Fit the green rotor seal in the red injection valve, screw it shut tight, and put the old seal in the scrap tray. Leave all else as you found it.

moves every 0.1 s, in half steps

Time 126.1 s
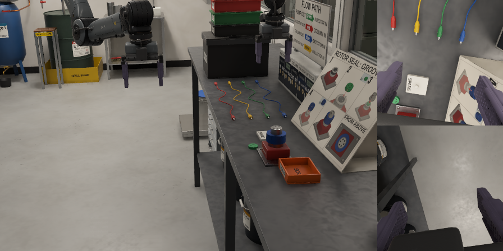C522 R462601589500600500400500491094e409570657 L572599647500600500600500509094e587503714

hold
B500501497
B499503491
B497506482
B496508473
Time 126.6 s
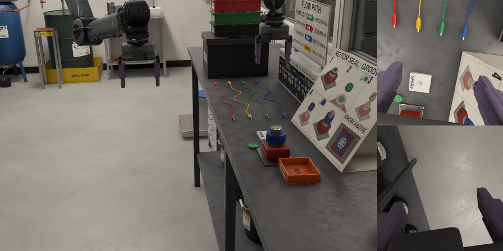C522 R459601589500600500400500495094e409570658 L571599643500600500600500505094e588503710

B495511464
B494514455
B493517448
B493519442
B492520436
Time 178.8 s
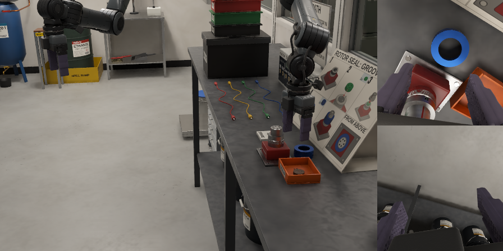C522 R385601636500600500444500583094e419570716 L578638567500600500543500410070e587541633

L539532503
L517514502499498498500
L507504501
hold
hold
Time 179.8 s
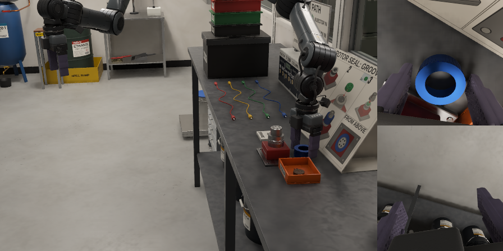C522 R385601636500600500444500583094e419570716 L583652567500600500544500410070e584546632

L500516500
hold
hold
L500500500500500500477
hold
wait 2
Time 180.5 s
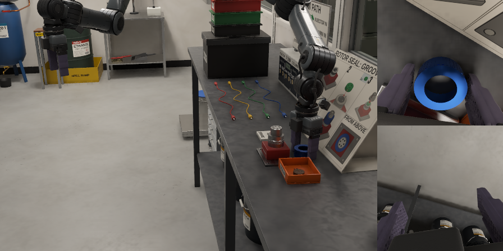C522 R385601636500600500444500583094e419570716 L583653567500600500544500410058e583547631

hold
hold
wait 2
L501482497500488500500
L501462497500472500500
L500436500500452500500
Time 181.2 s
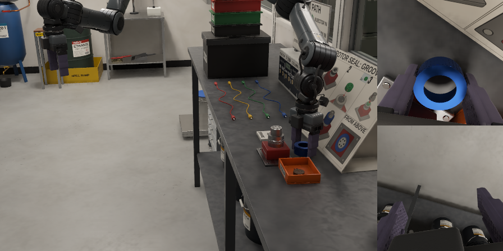C522 R385601636500600500444500583094e419570716 L583649567500600500553500415057e584546632

L499416503501436502500
L493408499501430502500
L480414497500428500500e511484508
L451430495502428499500e511470491
L424450492501428502500e508464477
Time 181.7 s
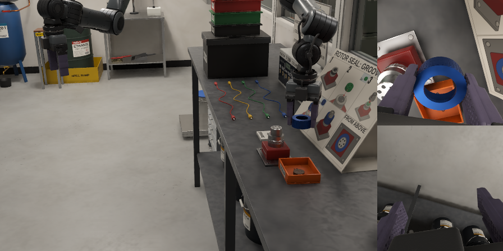C522 R385601636500600500444500583094e419570716 L578626567501600500594499465057e588541636

L413470492501428502500e502472471
L419488495501426502500e496480468
L446514498501426502500e490502478
L477538499500428500500
L493546499500428500500
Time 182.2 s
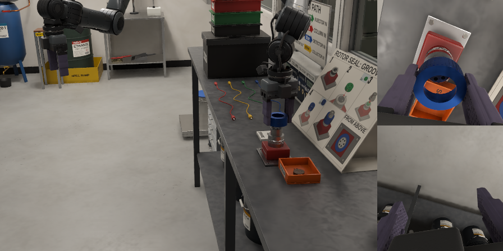C522 R385601636500600500444500583094e419570716 L562626565500600500594500533057e587539631

L497538499500432500500
L500522500500458500500
hold
hold
hold
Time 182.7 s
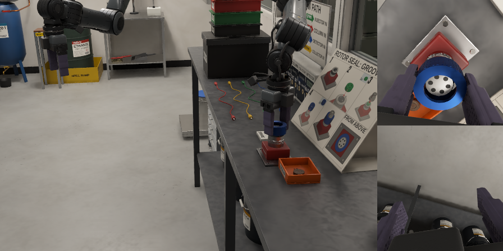C522 R385601636500600500444500583094e419570716 L561632565500600500579500562057e584544631

L499506498
L499514498
L499518498
L500520500
L501520502
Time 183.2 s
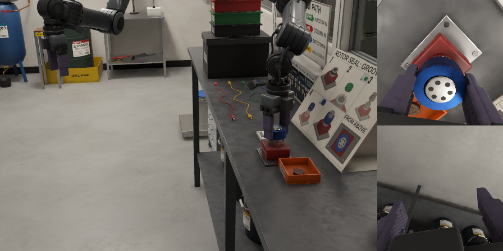C522 R385601636500600500444500583094e419570716 L561636565500600500579499561057e583545631

L500516500
L500510500
hold
hold
L500502500500548500500
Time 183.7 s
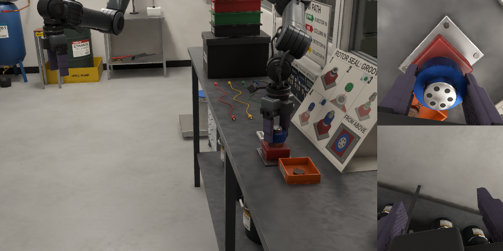C522 R385601636500600500444500583094e419570716 L561638565500600500579500561057e583546631

L500502500500598500500
L500502500500618500500
L500502500500618500500
L499502498500618500500e506472485
L499502498500618500500e500494496
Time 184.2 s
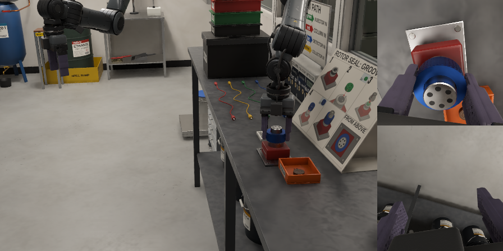C522 R385601636500600500444500583094e419570716 L561638565500600500593500463057e586537627

L499502498500618500500e500502500
L499502498500618500500e500496496
L500502500500618500500e500500500
L499502498500618500500e498506501
L500502500500618500500e498506501
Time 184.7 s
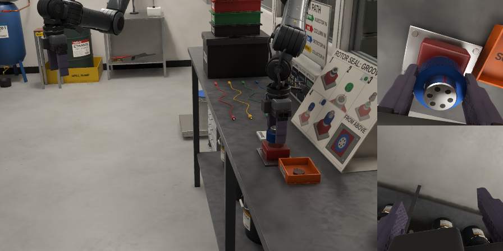C522 R385601636500600500444500583094e419570716 L561638565500600500518500402057e586537627

L498502501500618500500e500496496
L498502501500618500500e499500498
L498502501502618499500e498500497
L500502500502618499500e497504499
L500502500500618500500e498500497
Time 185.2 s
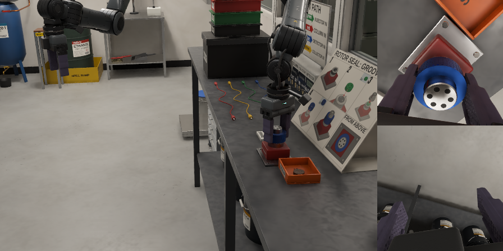C522 R385601636500600500444500583094e419570716 L561638565500600500413500451057e586537627

L500502500500618500500e499500498
L500502500500618500500e499500498
L500502500500618500500e499502498
L500502500500618500500e499500498
L500502500500618500500e499502498
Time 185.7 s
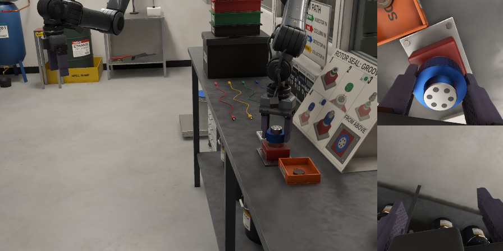C522 R385601636500600500444500583094e419570716 L561638565500600500418500557057e586537627

L500502500500610500510e499498498
L500502500500568500508
hold
hold
L500500500500492500500
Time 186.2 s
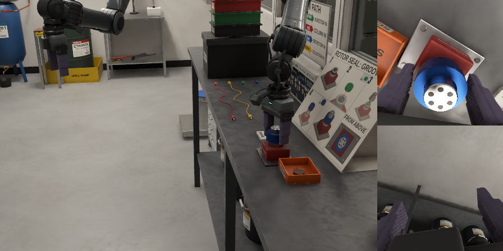C522 R385601636500600500444500583094e419570716 L561638565500600500458500591065e586536626

L500500500500450500500e496524514
L500500500500404500500
L498502501500386500500
L500500500500384500500
L500500500500382500500
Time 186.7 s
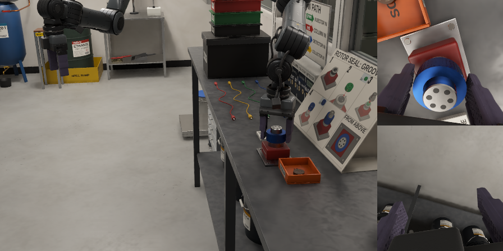C522 R385601636500600500444500583094e419570716 L561638565500600500405500531065e583545630

L500500500502382499500e492520507
L500500500500382500500e499502498
L500500500500382500500e503494498
L501500502500382500500e498502501
L500500500500382500500e497504499
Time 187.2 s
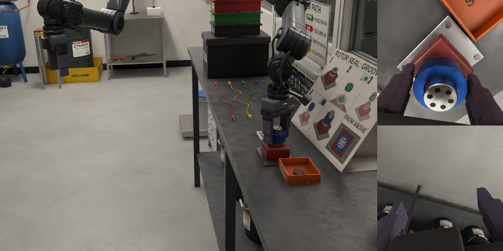C522 R385601636500600500444500583094e419570716 L561638565500600500423500436065e583547631

L500500500502382499500e499500498
L500500500502384499500e499502498
L500500500500384500500e502498499
L500500500500382500500e502496499
L500500500500382500500e500500500
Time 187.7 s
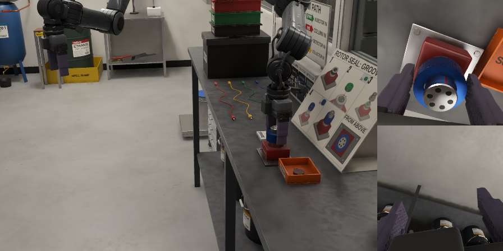C522 R385601636500600500444500583094e419570716 L561638565500600500535500406065e583547631

L500500500500382500500e500500500
L500500500500382500500e501496497
L500500500500382500500e499498498
L500500500500382500500e498502501
L500500500500382500500e500502500
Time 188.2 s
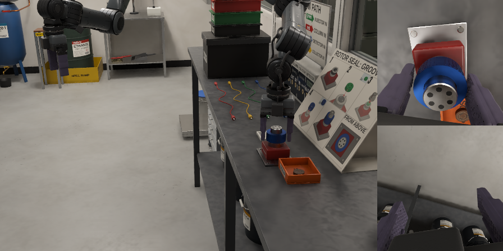C522 R385601636500600500444500583094e419569716 L561638565500600500600500491065e583547631

L500500500500382500500e498504501
L500500500500392500482e500500500
L498500501501432502500
L500500500
L500500500500496500500
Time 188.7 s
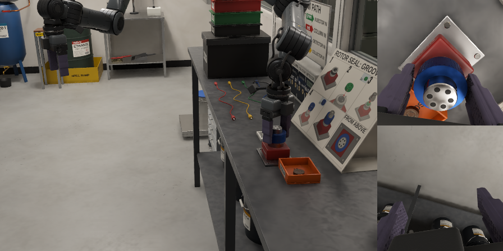C522 R385601636500600500444500583094e419570716 L561638565500600500579500562065e582548631

hold
hold
L500500500500510500500
L500500500500550500500
L500500500500594500500e514462485
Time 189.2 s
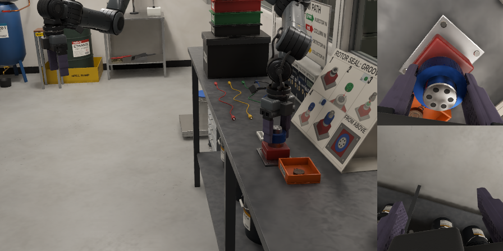C522 R385601636500600500444500583094e419570716 L561638565500600500588500548056e583546631

L500500500500614500500
L500500500500618500500
L500500500500618500500e508472489
L500500500500618500500e503486494
L500500500500618500500e501494497
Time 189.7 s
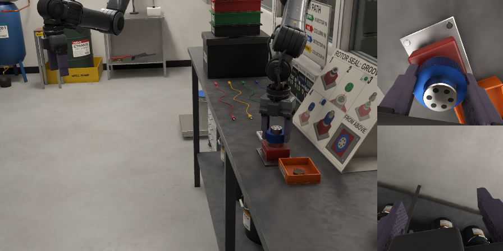C522 R385601636500600500444500583094e419570716 L561638565500600500582500443056e585537626

L500500500500618500500e500500500
L500500500500618500500e500500500
L500500500500618500500e500500500
L500500500500618500500e500500500
L500500500500618500500e500502500
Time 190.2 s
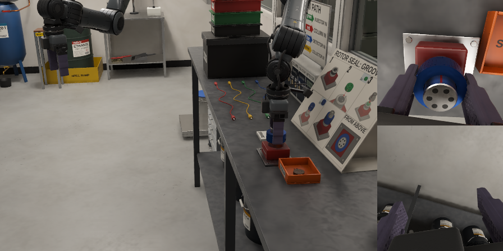C522 R385601636500600500444500583094e419570716 L561638565500600500484500401056e586537627

L500500500500618500500e500500500
L500500500500618500500e499500498
L500500500500618500500e499500498
L500500500500618500500e500502500
L500500500500618500500e499500498
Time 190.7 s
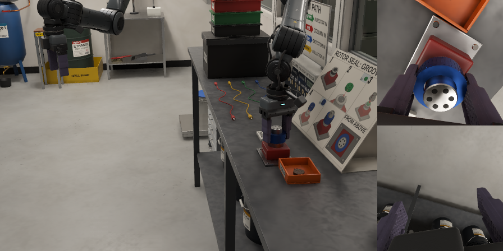C522 R385601636500600500444500583094e419570716 L561638565500600500404500471056e586537627

L500500500500618500500e499500498
L500500500500618500500e499500498
L500500500500618500500e499502498
L500500500500618500500e498506501
L500500500500610500510e500498496
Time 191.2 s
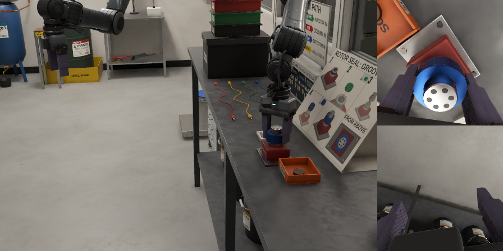C522 R385601636500600500444500583094e419570716 L561639565500600500433500574056e586538627

L500500500500568500508
L500500500500524500500
hold
hold
hold
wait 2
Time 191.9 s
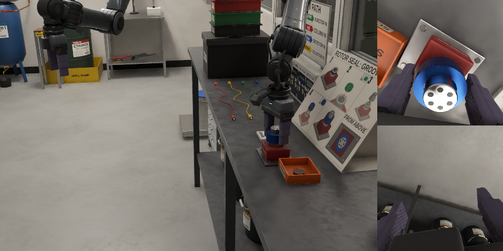C522 R385601636500600500444500583094e419570716 L561639565500600500458500591064e586536626

L500500500500450500500
L500500500500400500500
L500500500500384500500e487546521
L499500498500382500500
L498502501500382500500
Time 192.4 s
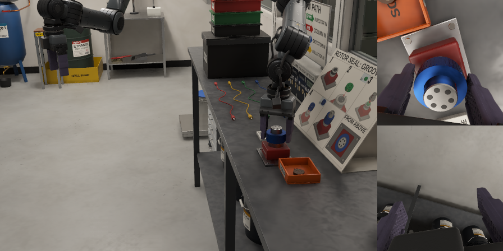C522 R385601636500600500444500583094e419569716 L561638565500600500405500531064e583545630

L500502500502382499500e492518507
L500500500502382499500e499500498
L501498497500384500500e502498499
L500500500500382500500e501502502
L501500502500382500500e502498499
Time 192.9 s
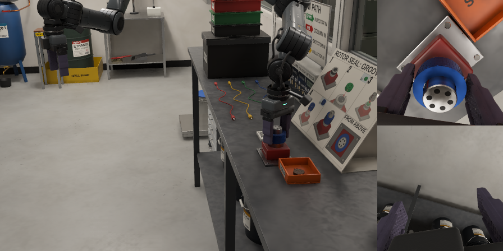C522 R385601636500600500444500583094e419570716 L561639565500600500431500428064e583547631

L500500500500382500500e498504501
L500500500502382499500e497504499
L498500501502382499500e499498498
L499500498500382500500e500498500
L500500500500382500500e500500500
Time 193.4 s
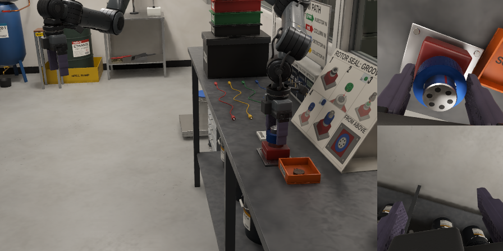C522 R385601636500600500444500583094e419570716 L561639565500600500535500406064e582548631

L501500502500382500500e502498499
L500500500500384500500e502498499
L500500500500384500500e498502501
L500500500500382500500e499498498
L500500500500382500500e501496497
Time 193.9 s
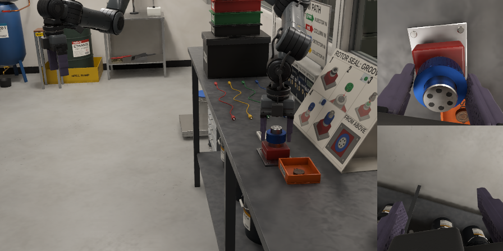C522 R385601636500600500444500583094e419569716 L561639565500600500600500491064e582547631

L500500500500382500500e500502500
L500500500500390500483e502498499
L500500500500432500500
L500500500500476500500
L500500500
